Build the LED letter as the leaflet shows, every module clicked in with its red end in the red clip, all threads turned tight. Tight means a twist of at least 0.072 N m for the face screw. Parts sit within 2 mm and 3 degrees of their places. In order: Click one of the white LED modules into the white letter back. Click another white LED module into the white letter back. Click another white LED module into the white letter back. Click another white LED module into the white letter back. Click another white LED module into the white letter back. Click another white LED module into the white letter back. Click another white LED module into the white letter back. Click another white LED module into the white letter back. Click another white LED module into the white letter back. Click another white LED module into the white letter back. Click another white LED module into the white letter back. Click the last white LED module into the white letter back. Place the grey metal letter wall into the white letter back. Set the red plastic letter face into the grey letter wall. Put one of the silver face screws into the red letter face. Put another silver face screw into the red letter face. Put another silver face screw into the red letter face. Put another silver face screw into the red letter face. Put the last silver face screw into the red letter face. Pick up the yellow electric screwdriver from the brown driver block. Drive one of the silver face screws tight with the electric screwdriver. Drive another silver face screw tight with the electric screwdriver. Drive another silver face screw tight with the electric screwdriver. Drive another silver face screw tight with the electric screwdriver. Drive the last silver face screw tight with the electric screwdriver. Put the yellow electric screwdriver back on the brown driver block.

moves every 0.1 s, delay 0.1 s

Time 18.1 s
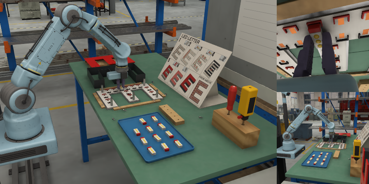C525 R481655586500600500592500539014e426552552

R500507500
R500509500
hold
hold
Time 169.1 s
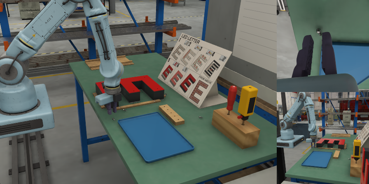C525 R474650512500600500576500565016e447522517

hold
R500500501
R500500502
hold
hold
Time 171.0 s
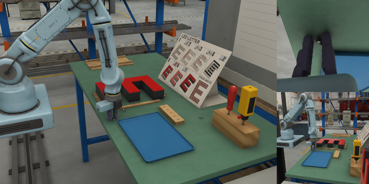C525 R475658511499600500577501564015e453527515

R499502500
R499500500
R498499500
R498499499
hold
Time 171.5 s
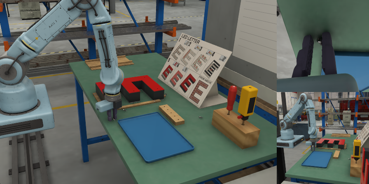C525 R474658511500600500577500564016e453527515

R500500500
hold
R500500500500500500492
hold
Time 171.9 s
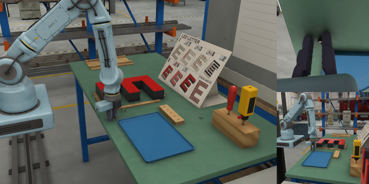C525 R474658511500600500577500564016e453527514

hold
R500500500500500500497
hold
hold
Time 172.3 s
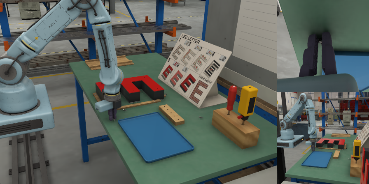C525 R474658511500600500577500564008e453527514

hold
hold
R500488500
R500474500
R499462503503501502500
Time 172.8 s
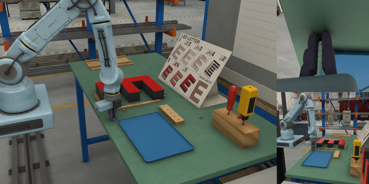C525 R474654511500600500577500564007e449523515

R499459507506502505500
R498467516516504512500
R496479526525506520500
R497489530531507523500
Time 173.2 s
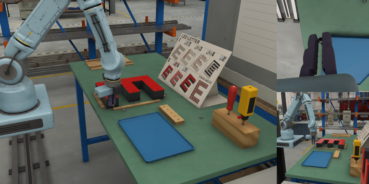C525 R473639516487598517580500560007e442516507

R497493533534508523500
R498495533535509522500
R499495533536509521500
R499496531536508519500
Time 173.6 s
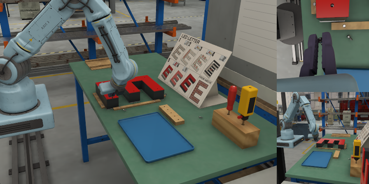C525 R472635530464569563587501549007e454530490

R500497528535508517500
R501502522528507513500
R501507516520505509500
R500506508511503504500
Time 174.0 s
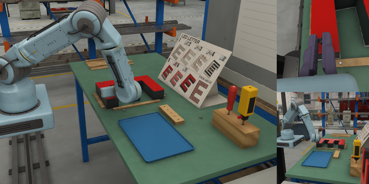C525 R472635541461527588592500540007e463549477

R500503502
hold
hold
R497504499500500502500
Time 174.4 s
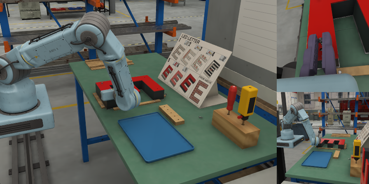C525 R472636542462520590592500538007e464551476

R494507498500500503500
R496507498
R499505499
R500504500
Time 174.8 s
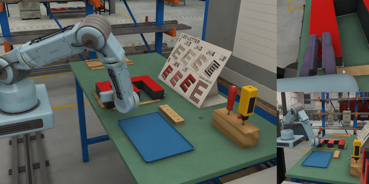C525 R471639542462519590592502538007e465553475

R500503500
R500503500
R500503500
R500502500
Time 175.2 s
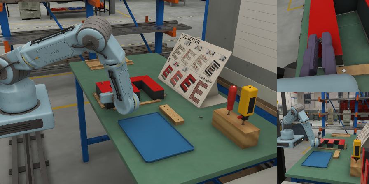C525 R471640542462519590592502538007e466555475

hold
hold
R500502500
R500503500
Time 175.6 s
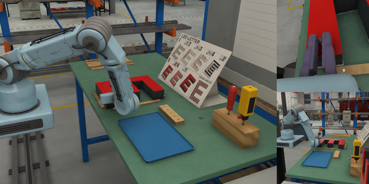C525 R471641542462519590592502538007e466555475

R500503500
R500502500500500500508
hold
hold
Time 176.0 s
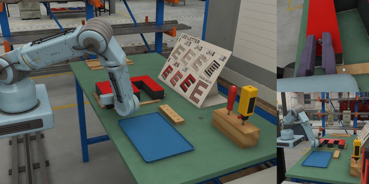C525 R471642542462519590592502538016e466556475

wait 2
R502500501
R503499501
R502498501
R500496500
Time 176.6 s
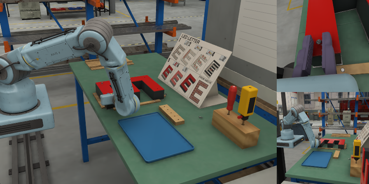C525 R471641542462519590592502538016e466556475

R500494500
R501492500
R502492501
R503492502
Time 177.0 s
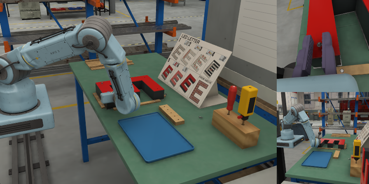C525 R472638542462519590592502538016e465553476

hold
hold
hold
R504488502498501499497
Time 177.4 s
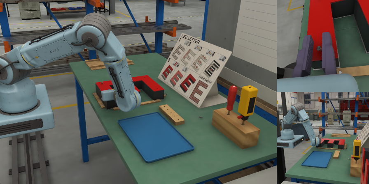C525 R472637542462519590592502538016e465552476

R511477505494503498500
R526481514486508496500
R541492521478512495500e488465542
R549498525473514494500e489469552
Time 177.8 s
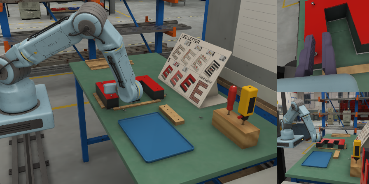C525 R481630546470535589595504530013e460538488

R551502525472516494500
R552504525471516496500
R551504524471516497500
R551503523471515498500
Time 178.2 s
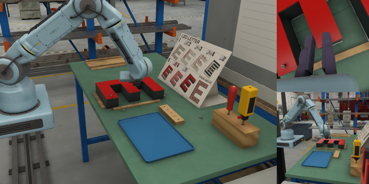C525 R502631557491570570600506507013e456531514

R549502522472514499500
R546503520474513500500
R541502518476513501500
R537503516477511502500
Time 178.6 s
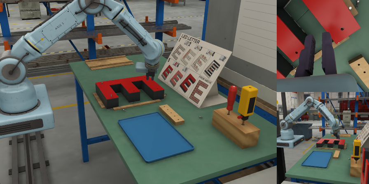C525 R523632565502592538599504485013e455540540

R529505514481509502500
R525506510485507502500
R523506509487506502500
R519514509488506501500
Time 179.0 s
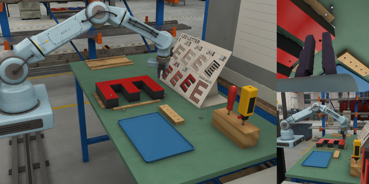C525 R535634571501599512596502472013e459558552

R514528507491504501500
R509537504494503501500
R505535500
R501524501
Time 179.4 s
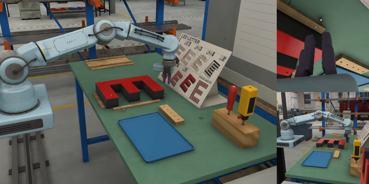C525 R541646573500600500594500467013e464575554

R500510500
hold
R500499500
hold
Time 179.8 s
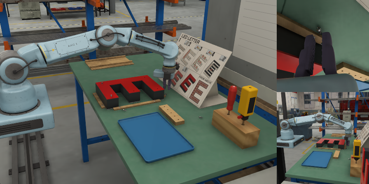C525 R541650573500600500594500467013e464576554

R500495500
R500482500
R500468500500497500509
R499457500500493500500
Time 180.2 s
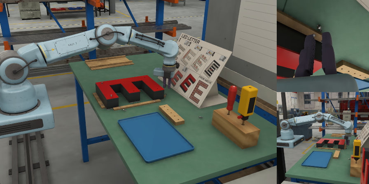C525 R541645573500600500594500467013e464572554

R499458500500484500500
R499468501500470500500
R498483501499460500500
R498492501499458500500
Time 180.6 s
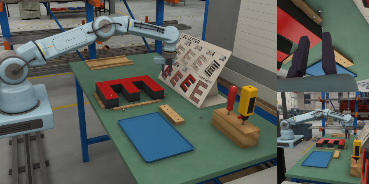C525 R541629574500600500600500500022e462565552

R498495501500457500500
R499498500500457500500
R498500500499458500500
R498501501499458500500
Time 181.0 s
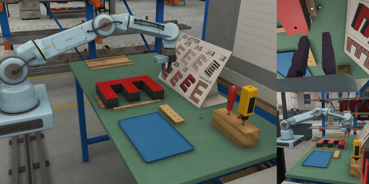C525 R540628574500600500579500561022e463562550

R498503501500459500500
R499505501500460499500
R499510501500462499500
R498519502500465500500
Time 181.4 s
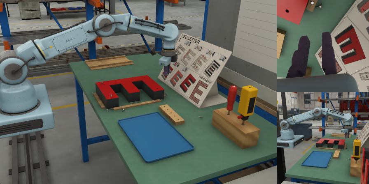C525 R539629574500600500530500595022e463562548

R499528501500473500500
R500535500500487500500
R500536500500497500500
R500532500
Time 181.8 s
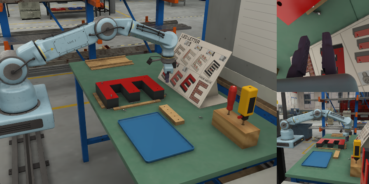C525 R539642575500600500499500600022e465568548

R500522500
R500510500
hold
hold
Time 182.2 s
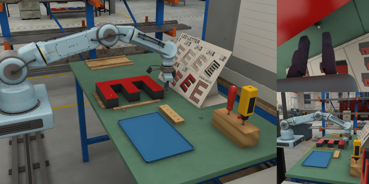C525 R539650575500600500499500600022e466571548

R500500500
R500501500500499500500
R500504500500490500500
R499508500499481500500
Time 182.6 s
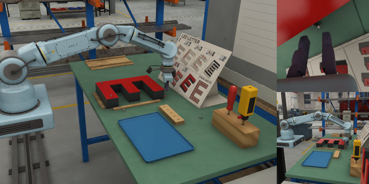C525 R539650575500600500497500600022e466571548

R499513500499482500500
R500515500500488499500
R501512500501494499500
R500507500500498500500
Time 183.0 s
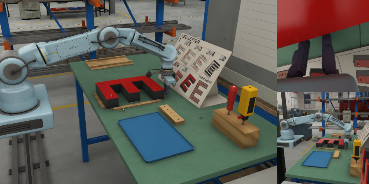C525 R538656575500600500473500596022e467574547

R500504500
R500504500
R500504500
R500504500
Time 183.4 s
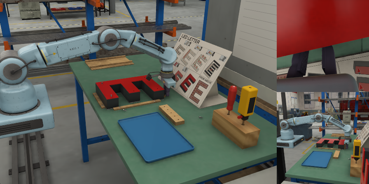C525 R538658575500600500473500596022e468576547

hold
hold
R501501499
R501500498
R501500498
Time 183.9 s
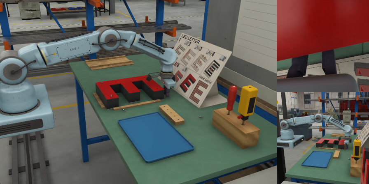C525 R538658574500600500473500596021e468576547

R501500498
R501500499500500500490
hold
hold
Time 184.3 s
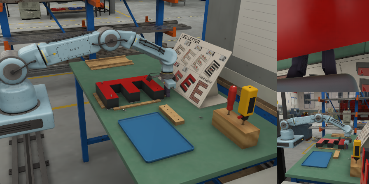C525 R539658574500600500473500596015e468576547

hold
hold
hold
R500500500500500500494
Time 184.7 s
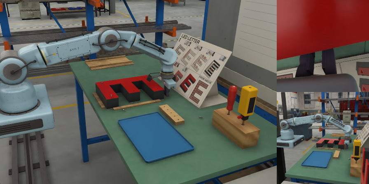C525 R539658574500600500473500596012e468576547

hold
hold
hold
hold
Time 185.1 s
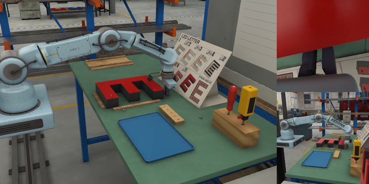C525 R539658574501600500473500596008e468576547

hold
R497501500500500501497
hold
hold
hold
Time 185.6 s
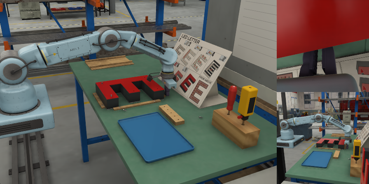C525 R539658574501600500472500596008e468576547

hold
R497488500
R497473500500501501500
R495457499500503503500
R492453496499505506500
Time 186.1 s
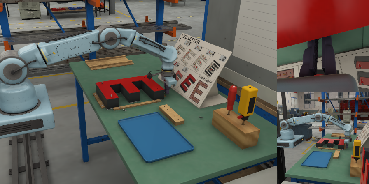C525 R538650574500600500473500596008e466570547

R484466492498512514500
R475480489497518522500
R470491488498522527500
R466495487500526531500e512518480
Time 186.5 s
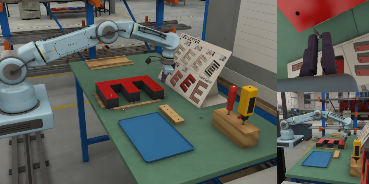C525 R529637570471596501499499600008e468570544

R463496487503528533500
R463498487507528534500
R463496489511528533500
R466495489514528531500
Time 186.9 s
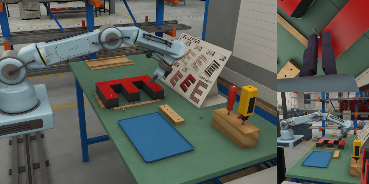C525 R515636565439575524535499594008e472569532

R468495489517528529500
R469496490520528526500
R474499491519525522500
R482506492515518516500
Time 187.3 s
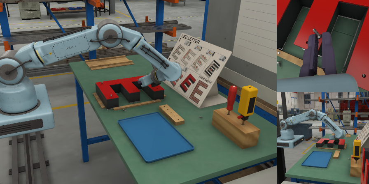C525 R501634561434536566571499571008e473562516

R489509495510511509500
R495506498505505504500
hold
hold
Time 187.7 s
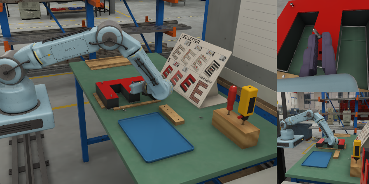C525 R497636560441520579580500560008e474564512

hold
hold
R501494496498496498500
R502489490495490495500
R504493480490480490500e497496515
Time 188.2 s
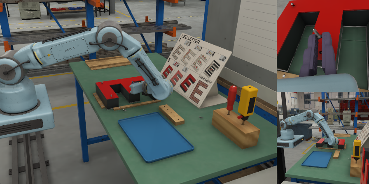C525 R498634558438523575577500563008e473562512

R506500472486471485500e497500525
R508503470486466481500e498501520
R509504467488465479500e496496513
R511504465491465477500
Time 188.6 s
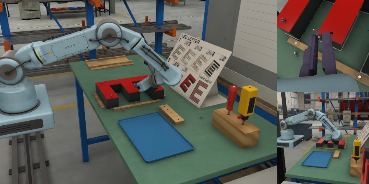C525 R500634546423550538544499590008e472562520

R513504466494464475500
R514504467497464475500
R515503468500464475500
R516502469504464475500
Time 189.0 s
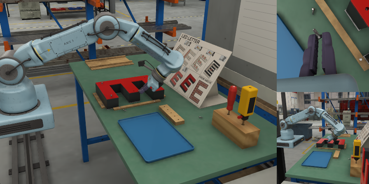C525 R506636531438578496492499600008e467552523

R515502471507465477500
R516502472510465478500
R516502473512465478500
R515506475515466480500
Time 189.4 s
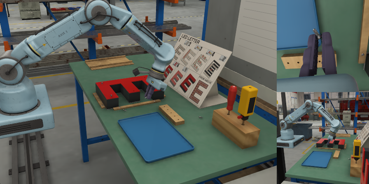C525 R513637519474595483443498582008e460537515

R514512477516467483500
R511523482513475488500
R505533490508486494500
R502536497504494497500
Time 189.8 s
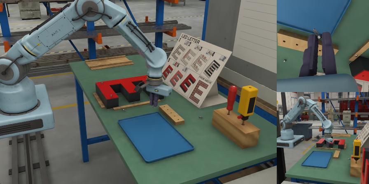C525 R518644510498600497414500552008e461537500

R501531499
R500517500
hold
R500501500
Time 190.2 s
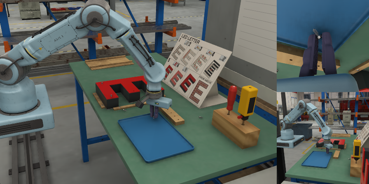C525 R518655510500600500413500549008e464542499

hold
hold
hold
R500501500
R500503500
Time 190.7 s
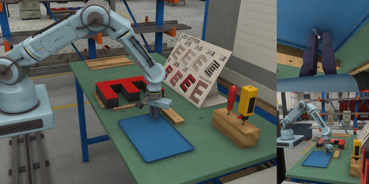C525 R518655510500600500413500549008e464543499

R500505500
R500505500
R500504500
R500504500
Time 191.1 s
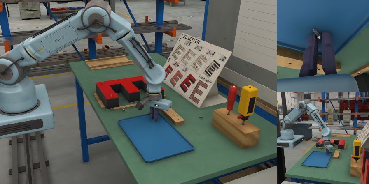C525 R518657510500600500413501549008e465544500

hold
hold
hold
hold
